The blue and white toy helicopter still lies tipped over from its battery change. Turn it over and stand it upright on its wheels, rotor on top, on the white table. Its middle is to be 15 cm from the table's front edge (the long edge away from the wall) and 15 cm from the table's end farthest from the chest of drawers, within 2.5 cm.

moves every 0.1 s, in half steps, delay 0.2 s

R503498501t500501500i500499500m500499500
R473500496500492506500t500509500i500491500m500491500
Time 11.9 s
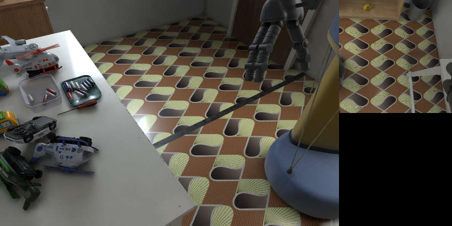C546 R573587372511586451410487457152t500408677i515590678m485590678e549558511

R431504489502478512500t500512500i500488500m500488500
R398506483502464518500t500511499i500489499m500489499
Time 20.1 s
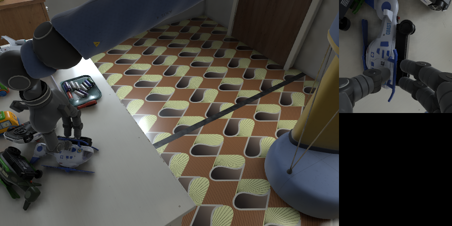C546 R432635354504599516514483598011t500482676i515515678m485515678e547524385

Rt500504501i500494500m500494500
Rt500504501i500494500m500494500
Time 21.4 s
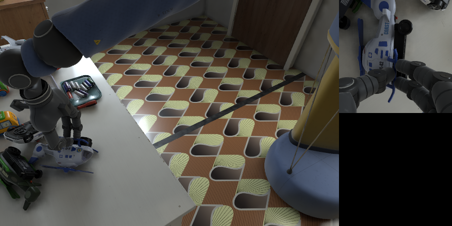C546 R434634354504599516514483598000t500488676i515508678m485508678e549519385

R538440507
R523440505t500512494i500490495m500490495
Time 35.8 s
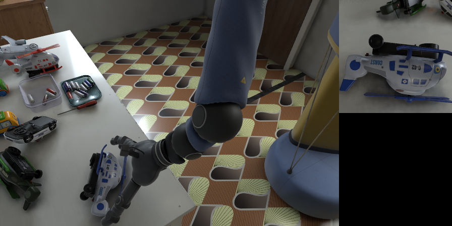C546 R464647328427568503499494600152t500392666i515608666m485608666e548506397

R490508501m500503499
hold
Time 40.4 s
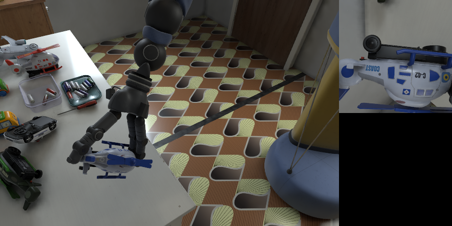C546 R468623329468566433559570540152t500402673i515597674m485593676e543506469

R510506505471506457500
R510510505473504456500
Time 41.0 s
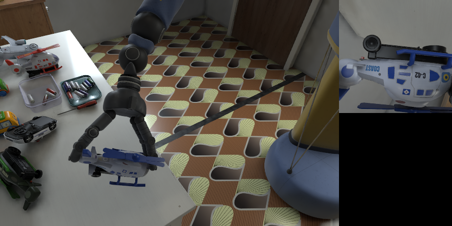C546 R471627329492553415588543519152t500402673i515597674m485593677e540523477

R505532503483498453500
R505540503485498459500
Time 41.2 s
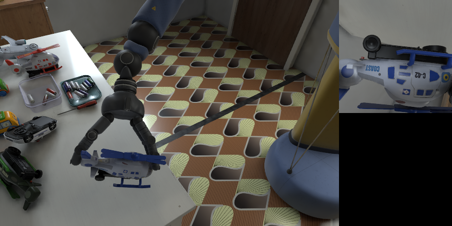C546 R472629329500547412595529515152t500402673i515597674m485593677e538531477

R504548501489498472500
R504548501493498485500
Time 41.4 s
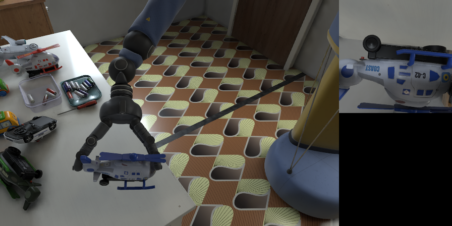C546 R472633330508541409598513515152t500401673i515597674m485593677e536539476

R503542501
R501534502
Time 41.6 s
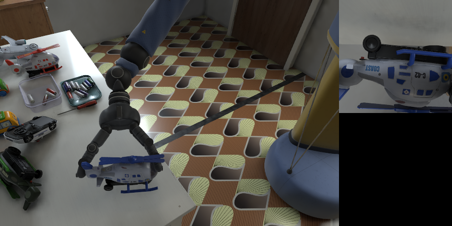C546 R473639329513537408599505515152t500401673i515597674m485593677e535545474

R503524501
R503514501
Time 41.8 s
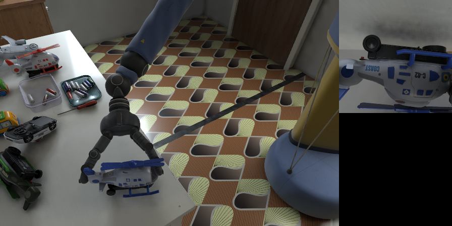C546 R473644330513536408599504516152t500401673i515597674m485593677e535548473

hold
hold
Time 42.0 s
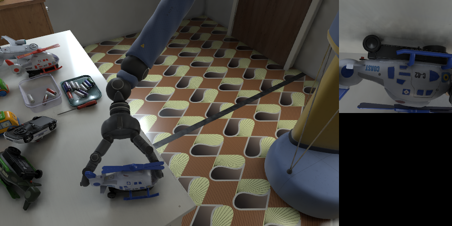C546 R473646329513536408599504516152t500401673i515597674m485593677e535549472

hold
R501504504t500510504i500491503m500492503
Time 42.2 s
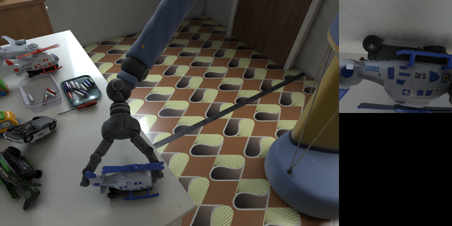C546 R473646329513536408599504516152t500401673i515597674m485593677e535549472

Rt500501500i500499500m500499500
Rt500499499i500501499m500501499
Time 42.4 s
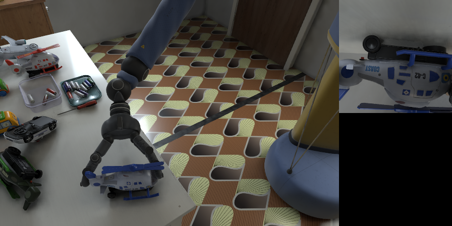C546 R473646329513536408599504516152t500401673i515597674m485593677e535549472

Rt500498498i500503498m500503498
Rt500497498i500504497m500503498
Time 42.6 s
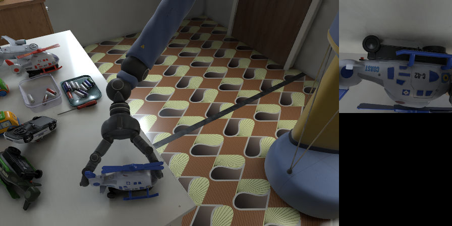C546 R473646329513536408599504516152t500400672i515597674m485593676e535549472

Rt500494496i500508495m500508495
R502494506t500486490i500516490m500518487
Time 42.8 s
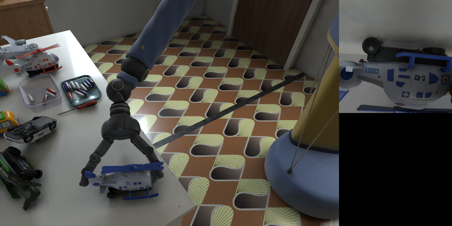C546 R473647330513536408599504516152t500399671i515598673m485596675e535549472

R501492510t500489491i500513491m500515489
R499486523t500493494i500507494m500510493
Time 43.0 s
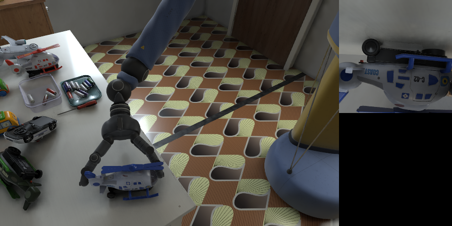C546 R473647330513536408599504516152t500395668i515603670m485600672e535549472

R497480541
R494472559
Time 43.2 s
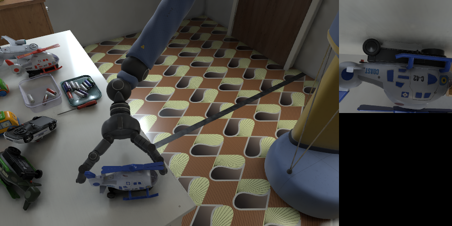C546 R473646331513536408599504516152t500387662i515612664m485611664e535548473

R492464568
R492458572
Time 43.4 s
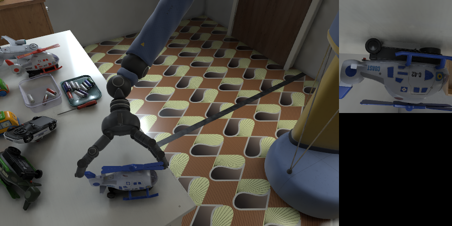C546 R472644336513536408599504515152t500386661i515612664m485613663e536543475

R491456575
R492454572
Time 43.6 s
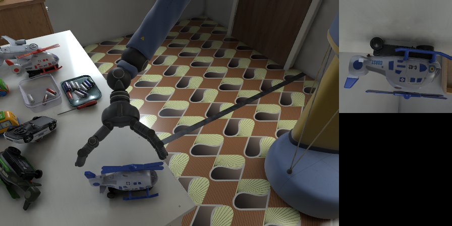C546 R471641343513536408599504515152t500386661i515611664m485613663e537538477

R493458561
R497472537
